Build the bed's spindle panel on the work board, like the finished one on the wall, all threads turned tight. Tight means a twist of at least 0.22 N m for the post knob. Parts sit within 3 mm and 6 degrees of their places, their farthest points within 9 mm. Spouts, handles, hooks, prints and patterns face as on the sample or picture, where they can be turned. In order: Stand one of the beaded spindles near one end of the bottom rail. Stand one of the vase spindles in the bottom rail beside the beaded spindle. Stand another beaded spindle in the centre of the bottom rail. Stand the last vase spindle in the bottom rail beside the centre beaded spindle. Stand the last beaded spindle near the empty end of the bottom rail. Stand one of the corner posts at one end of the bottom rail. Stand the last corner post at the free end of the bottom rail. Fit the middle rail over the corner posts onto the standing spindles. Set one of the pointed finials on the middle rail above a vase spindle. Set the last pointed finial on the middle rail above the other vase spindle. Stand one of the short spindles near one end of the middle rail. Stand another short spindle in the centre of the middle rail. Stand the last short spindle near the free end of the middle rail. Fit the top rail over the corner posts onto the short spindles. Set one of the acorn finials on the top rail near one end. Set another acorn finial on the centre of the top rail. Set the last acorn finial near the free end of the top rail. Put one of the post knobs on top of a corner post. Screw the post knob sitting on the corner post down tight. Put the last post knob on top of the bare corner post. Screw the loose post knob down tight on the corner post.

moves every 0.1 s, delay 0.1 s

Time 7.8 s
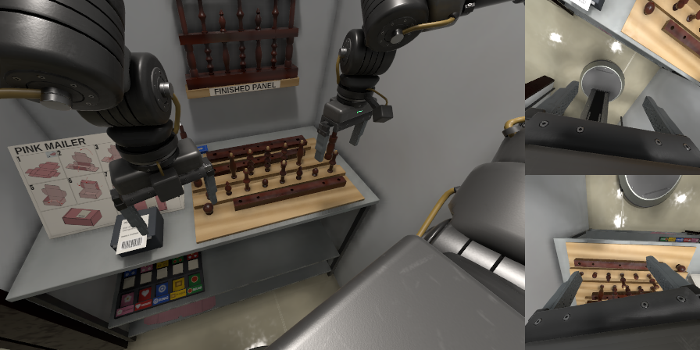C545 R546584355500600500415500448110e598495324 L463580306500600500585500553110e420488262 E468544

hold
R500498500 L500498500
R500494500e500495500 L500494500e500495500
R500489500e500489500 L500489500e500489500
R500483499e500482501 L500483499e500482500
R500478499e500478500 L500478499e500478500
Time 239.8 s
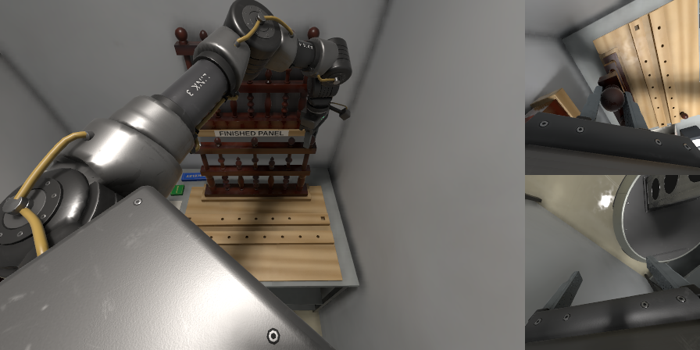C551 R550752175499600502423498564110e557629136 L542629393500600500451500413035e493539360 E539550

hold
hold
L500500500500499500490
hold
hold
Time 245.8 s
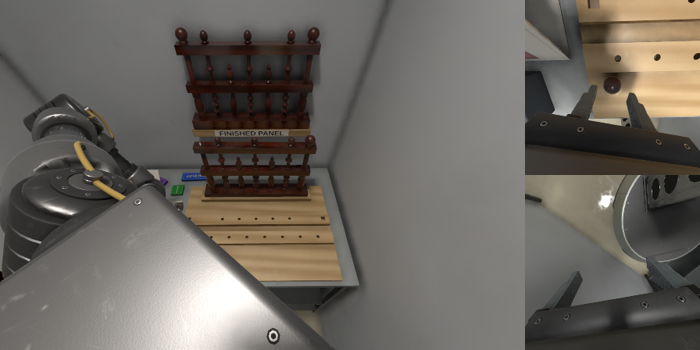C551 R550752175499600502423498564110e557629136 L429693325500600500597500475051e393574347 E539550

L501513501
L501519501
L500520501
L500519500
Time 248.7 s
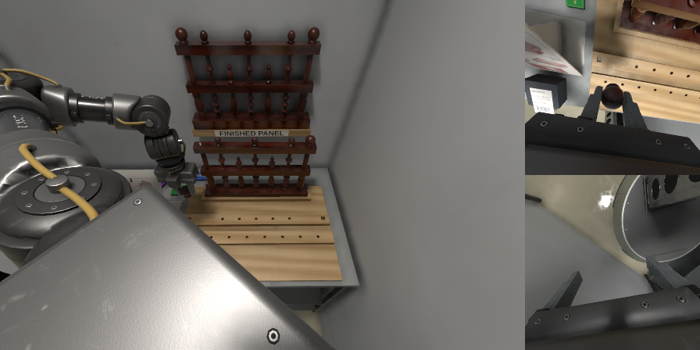C551 R550752175499600502423498564110e557629136 L437645358500600500600500497034e383556341 E539550

L508470529500496500500
L504484516
L502492509500499500500
L503493507e503498503
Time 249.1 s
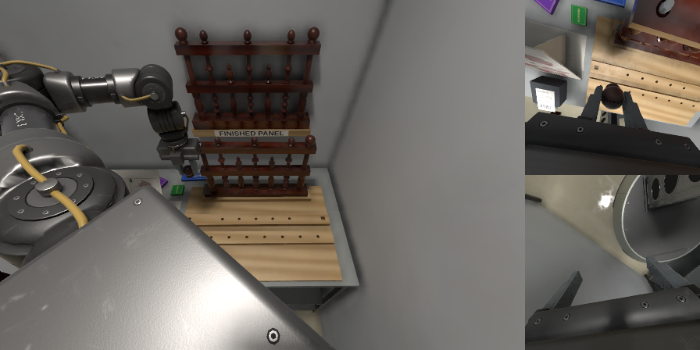C551 R550752175499600502423498564110e557629136 L439636366500600500600500501034e386555343 E539550

L503493506500499500500e503497503
Re500499501 L502493506e504490504
Re500500499 L501493507500499500500e504489503
L501491509e504489502
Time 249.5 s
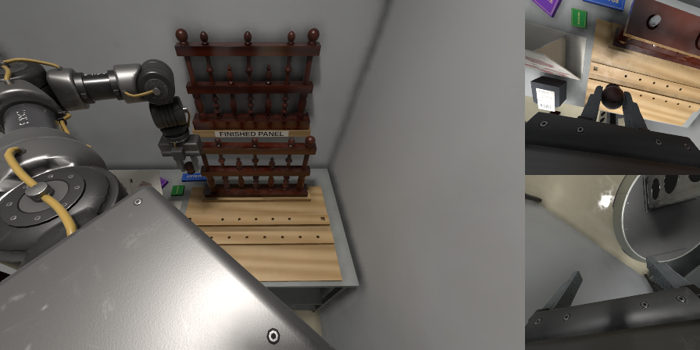C551 R550752175499600502423498564110e557630136 L440635368500600500600500502034e387554345 E539550

L501489510500498500500e504489502
L501489509e504490503
L501492507500499501500e504492503
L501492508500499501500e503491503
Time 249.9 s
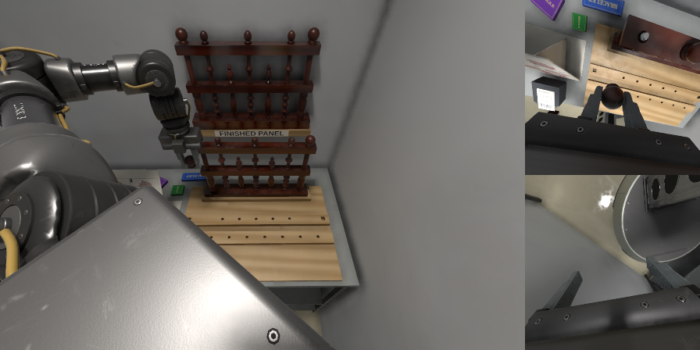C551 R550752175499600502423498564110e557629136 L441631372500600500600500504034e389550346 E539550

L504485519500497500500
L507478530500496500500
L508481535500496500500
L507489534501497500500
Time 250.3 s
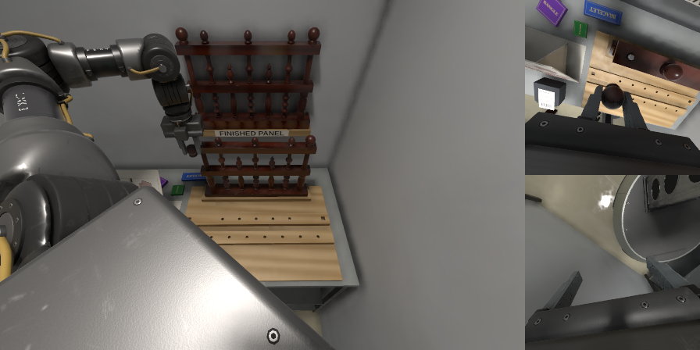C551 R550752175499600502423498564110e557629136 L443624382500600500600500508034e394544350 E539550

L505497531501498500500
L504501526501498500500
L502501517
L501500507
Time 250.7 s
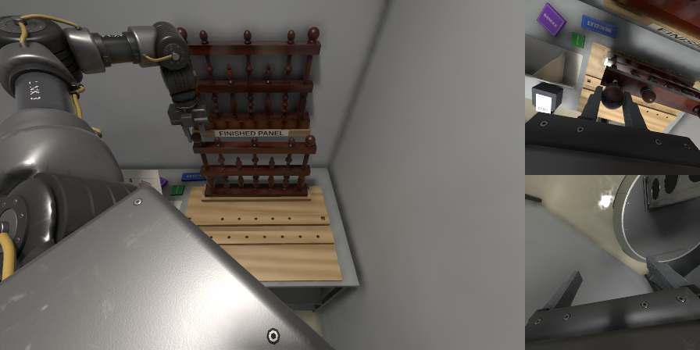C551 R550752175499600502423498564110e557629136 L444623392500600500599500511034e400540354 E539550

hold
hold
hold
L500500500
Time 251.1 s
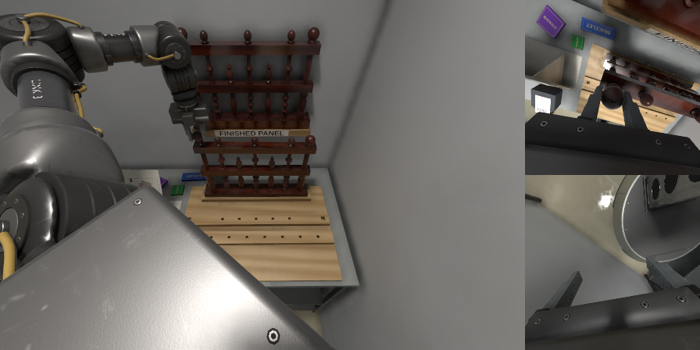C551 R550752175499600502423498564110e557629136 L444623392500600501599500511034e400540354 E539550

L500502501
L501504502
L501505501
hold
L500501500
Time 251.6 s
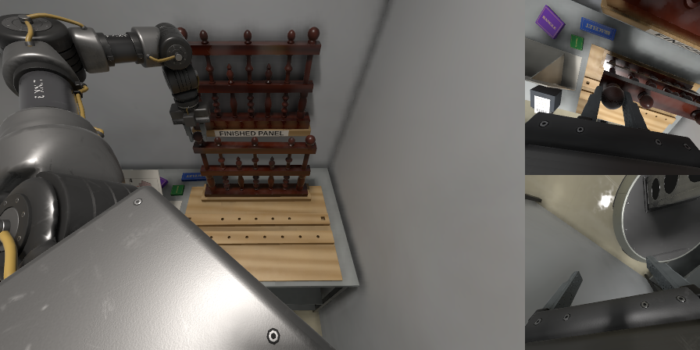C551 R550752175499600502423498564110e557629136 L445625393500600501599500511034e401541354 E539550

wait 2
L500500500
L500501501
L500505501
L500507501
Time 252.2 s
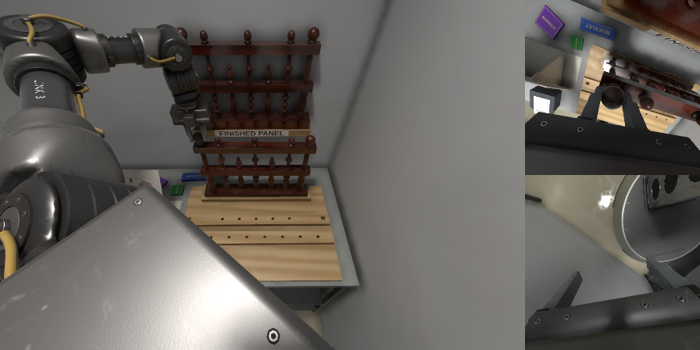C551 R550752175499600502423498564110e557629136 L445626393500600501599500511034e401541354 E539550

L500506500
hold
hold
hold
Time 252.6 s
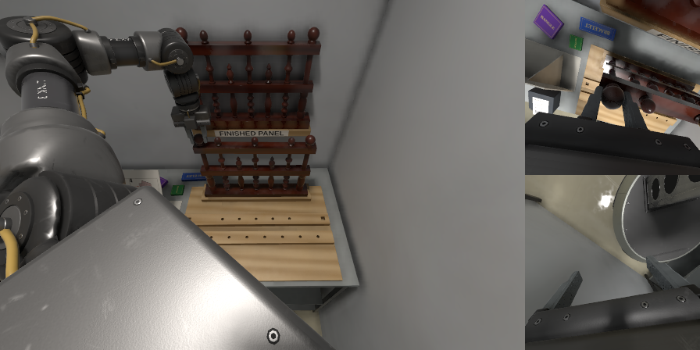C551 R550752175499600502423498564110e557629136 L445627393500600501599500511034e401541355 E539550

hold
L500501500499523500506
L500501500499546500500e503495501
L500501500500559500500
L500501500500560500500
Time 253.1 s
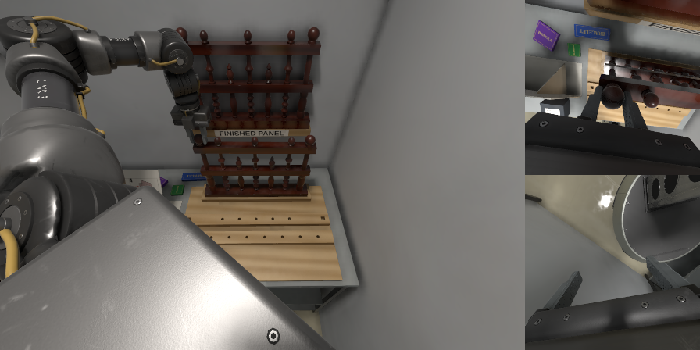C551 R550752175499600502423498564110e557629136 L445627393500600500596500473034e402540355 E539550

L500501500500560500500
L501501501500559500500
L501501501500560500500
L501501500500560500500
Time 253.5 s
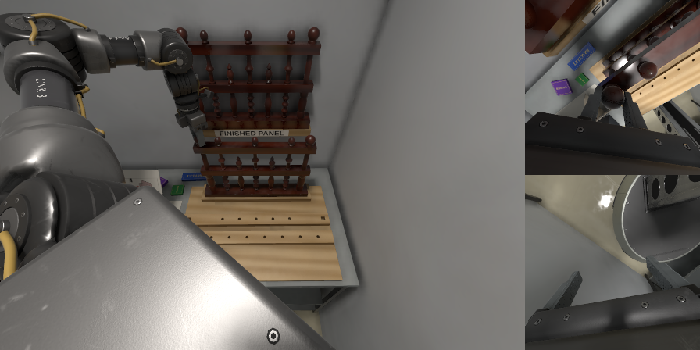C551 R550752175499600502423498564110e557629136 L445627393501600500546500411034e402540355 E539550

L501501500501560500500
L501501500501560500500
L501501501500560500500
L501501501500553500510
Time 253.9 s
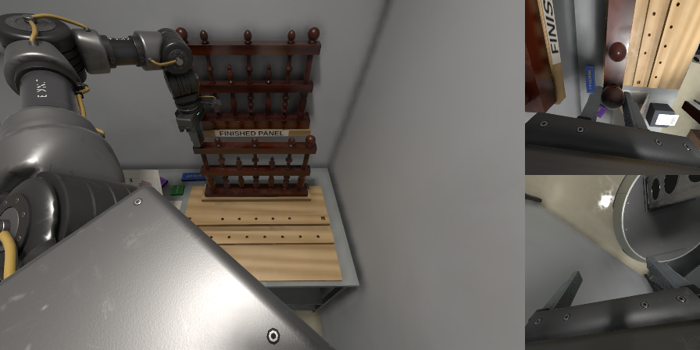C551 R550752175499600502423498564110e557629136 L444627393500600500466500406034e402540355 E539550

L501501501500515500500
L501501500501472500500
L500500500501447500500
L500499499500441500500
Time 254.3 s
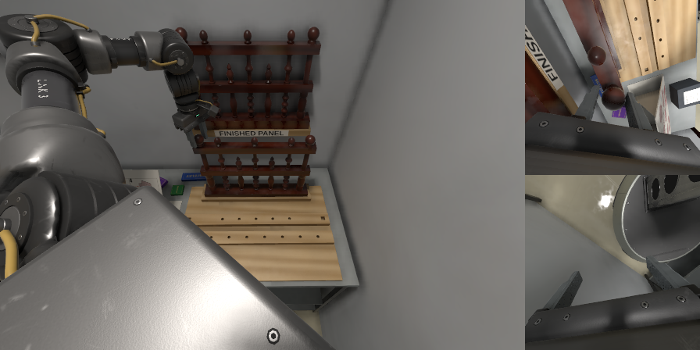C551 R550752175499600502423498564110e557629136 L444627393500600500462500407044e401542354 E539550

L500499500500441500500
L500500500500440500500e502500501
L500500500500440500500
L501500500500440500500
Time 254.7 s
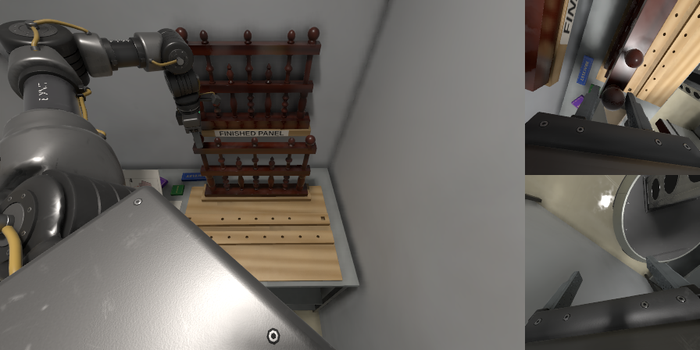C551 R550752175499600502423498564110e557629136 L445627393500600500541500409044e401542355 E539550

L500500500500440500500
L500500500500441500500
L500500500500440500500e500500500
L500500500500448500486
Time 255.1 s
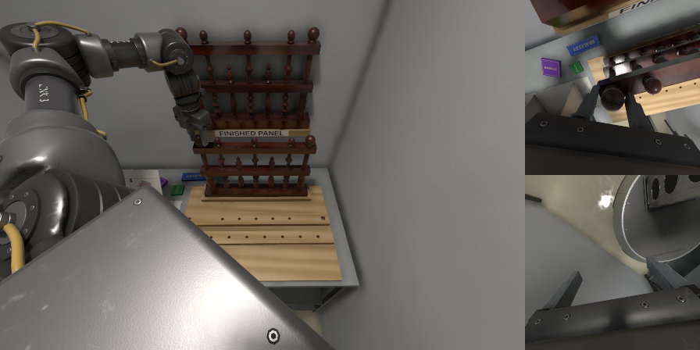C551 R550752175499600502423498564110e557629136 L445627393500600500595500469044e401544355 E539550

L500499499500487500500
L500499499500528500500
L500500499500554500500
L500500499500560500500e501496500
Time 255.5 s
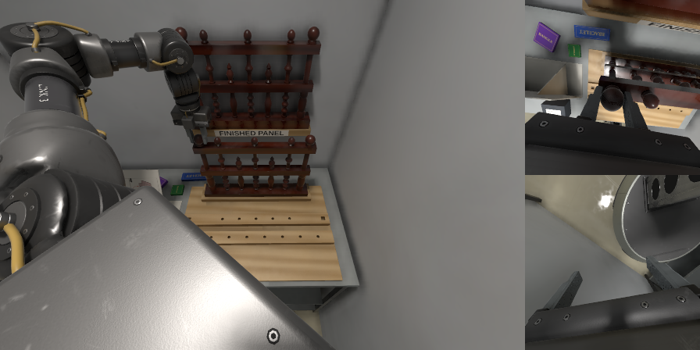C551 R550752175499600502423498564110e557629135 L445627393500600500596500473035e401544355 E539550

L500500499500560500500
L500500499500560500500
L500500499500560500500
L499500499500559500500e501497500
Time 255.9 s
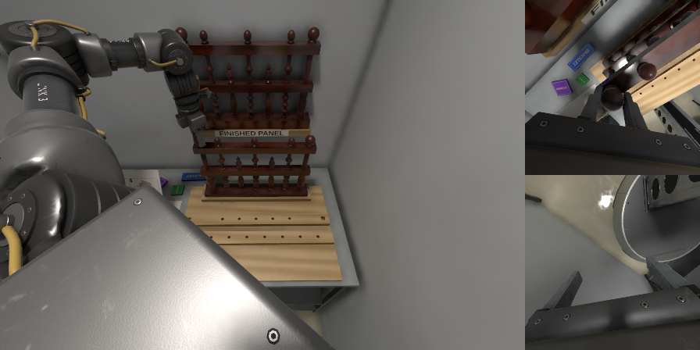C551 R550752175499600502423498564110e557629136 L445627393500600500545500411035e401543355 E539550

L499500499500560500500
L500500498500559500500
L500500498500560500500
L500500499500556500500e501496500
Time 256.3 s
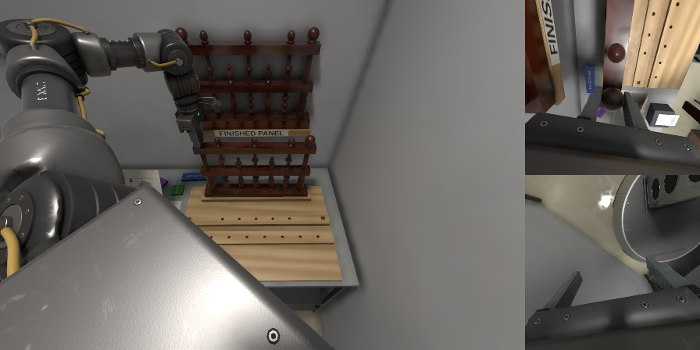C551 R550752175499600502423498564110e557629136 L445627392500600500466500406035e401542354 E539550

L500500499500538500500
hold
hold
hold
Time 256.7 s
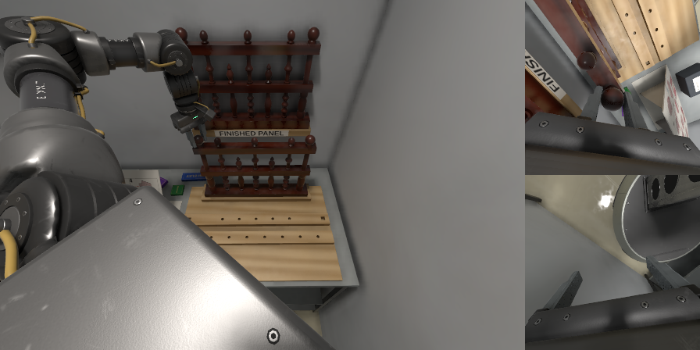C551 R550752175499600502423498564110e557629136 L445627392500600500430500429035e401541354 E539550

L500500500500478500510
L500500500500455500500
L500500500500442500500
L500500500500440500500e502500501
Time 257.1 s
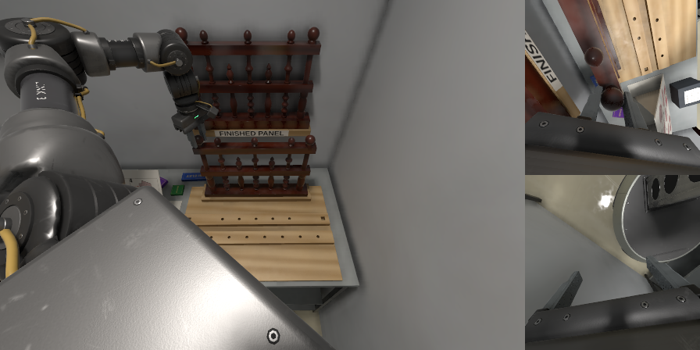C551 R550752175499600502423498564110e557629136 L445628392500600500461500408044e400542354 E539550

L500500500500440500500
L500500500500440500500
L500500500500440500500
L500500500500440500500
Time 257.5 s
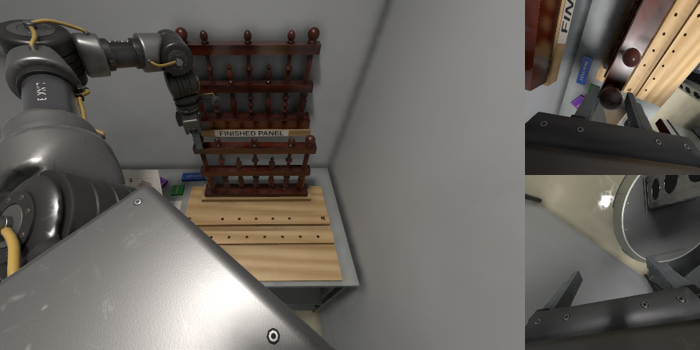C551 R550752175499600502423498564110e557629136 L444628392500600500541500409045e400543354 E539550

L500500500500440500500e500500500
L500500500500441500500
L501499500500441500500
L500500499500448500486
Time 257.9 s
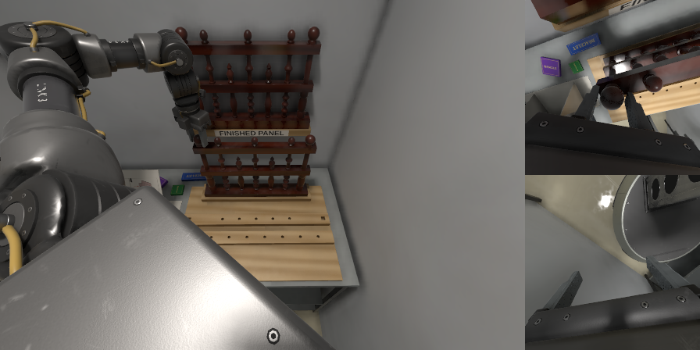C551 R550751175499600502423498564110e557629135 L445627392500600500595501468045e401543355 E539550

L500500499500485500500
L500500500500528500500e498498499
L500500501500554499500
L500500501500559500500
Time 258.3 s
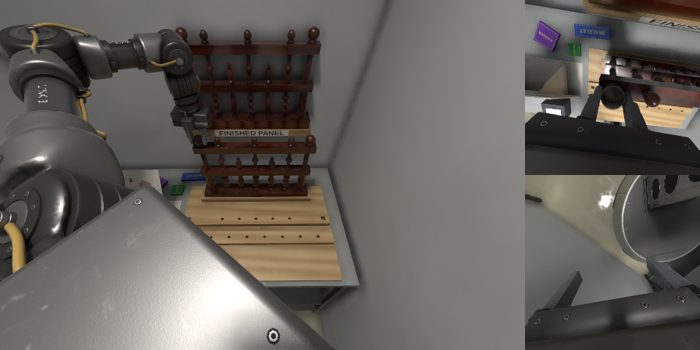C551 R550752175499600502423498564110e557629136 L445628392500600500596500472035e400544354 E539550

L500500500500560500495e501497500
L501500500500560500500
L501500500500560500500
L501500500500560500500e503496501
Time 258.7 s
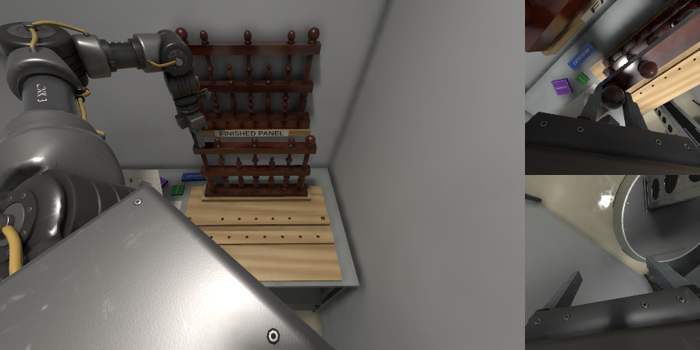C551 R550752175499600502423498564110e557629136 L444628392500600500546500411035e400543354 E539550

L501500500499560500500
L501500500499560500500
L501500500500560500500
L501500500500553500510
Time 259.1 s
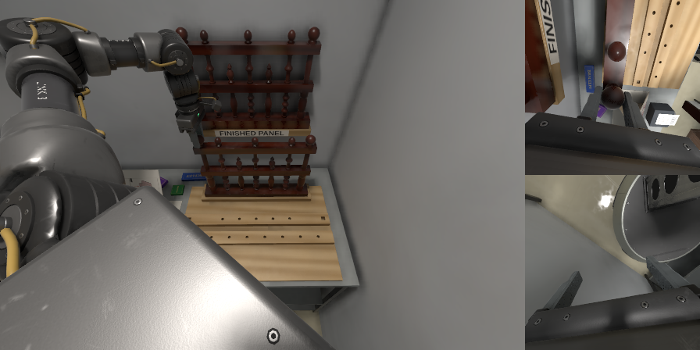C551 R550752175499600502423498564110e557629136 L444628393500600500466500406035e401542354 E539550

L500500500500515500500e500499500
L500500500500472500500
L500500500500447500500
L500500500500441500500e498501499
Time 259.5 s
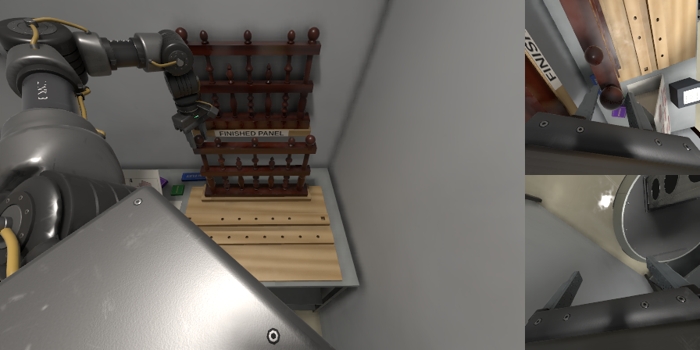C551 R550752175499600502423498564110e557629136 L444628393500600500462500408045e401542355 E539550

L500500500500441500500
L500499500500440500500
L500500499500440500500
L500500500500440500500e498500499
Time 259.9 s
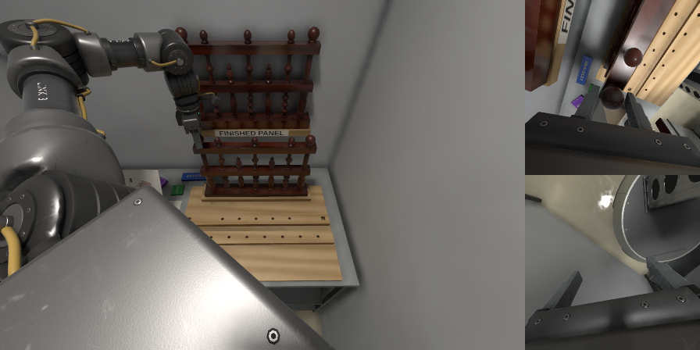C551 R550752175499600502423498564110e557629136 L444627393500600500541500409045e401543355 E539550

L500500500500440500500
L500500500500440500500
L500500500500440500500
L500500500500448500486
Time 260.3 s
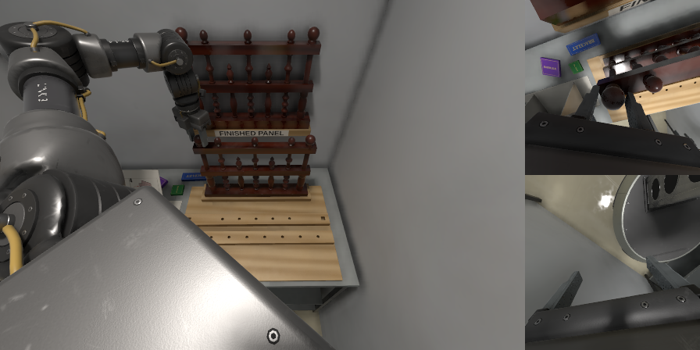C551 R550752175499600502423498564110e557629136 L444628393500600500595500468045e400544354 E539550

L500500500500486500500e500499500
L500500500500528500500
L500500500500554500500
L501500499500559500500e501496500
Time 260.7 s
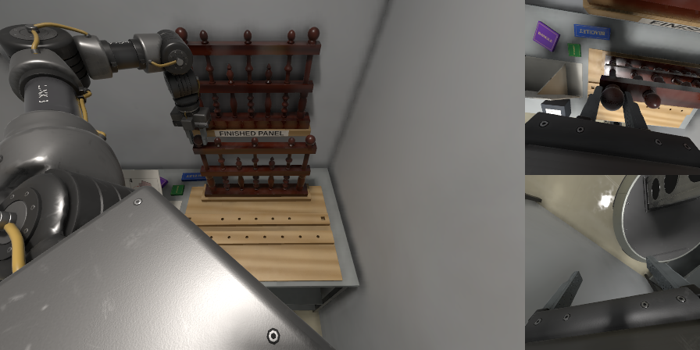C551 R550752175499600502423498564110e557629136 L444628393500600500596500472035e401544354 E539550

L501500499500560500495
L501500499500560500500
L500500500500560500500
L500500500499560500500e500498500
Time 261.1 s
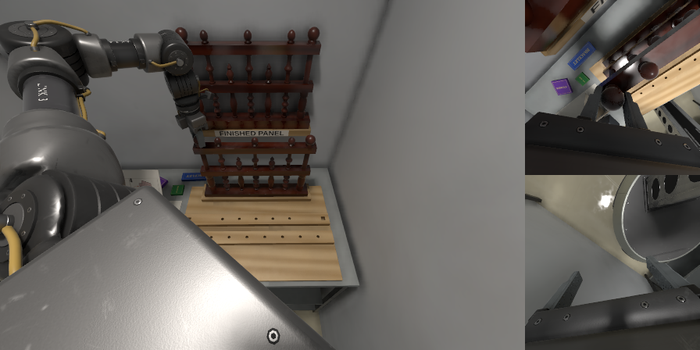C551 R550752175499600502423498564110e557629136 L444628392500600500545501411035e401543354 E539550

L500500500499559500500
L500500499499559500500e501495500
L500500499499560500500
L500500499500556500500
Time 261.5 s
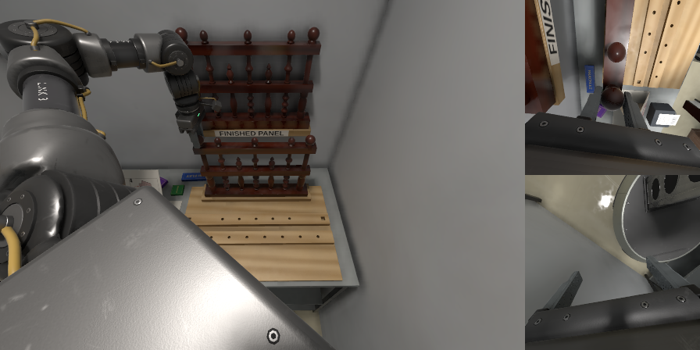C551 R550752175499600502423498564110e557629136 L444628392500600500466500406035e401542354 E539550

L500500500500537500500
hold
L500500500499503500500
hold
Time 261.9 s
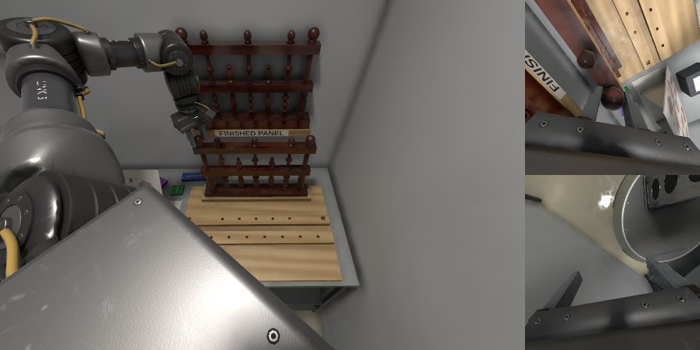C551 R550752175499600502423498564110e557629136 L444628393500600500430500429035e401542355 E539550

hold
L500500500500500500500
L500500500500488500510
L500500500500466500509
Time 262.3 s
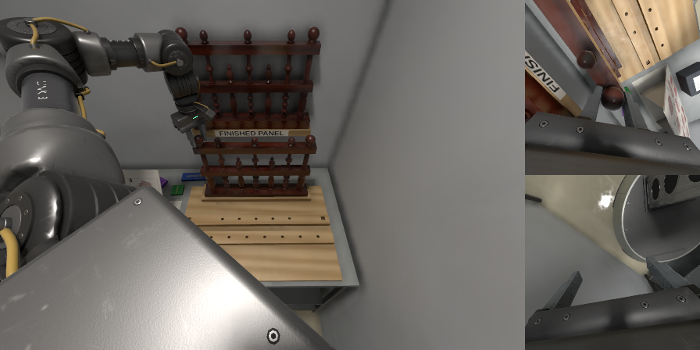C551 R550752175499600502423498564110e557629136 L444628393500600500433500426035e401542355 E539550

L500500500500448500500e500500500
L500500500500441500500
L500499500500441500500
L500499500500440500500
